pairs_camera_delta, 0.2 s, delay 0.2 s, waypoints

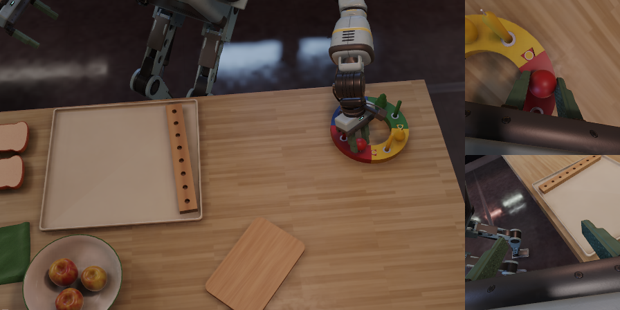R -542 -362 1692, 80 50 32, -29 80 -52, 110. L 365 -32 1684, 26 74 62, -78 54 -32, 37. Base. Camera 1464, -2 -54 -84

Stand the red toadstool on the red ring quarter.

R: position x=+0 y=+0 z=+0 | L: position x=+0 y=+0 z=+0 rotation rx=+0.1 ry=+0.0 rz=+0.0 grip=+14 | base forward=+0 left=+0 turn_left=+0.0
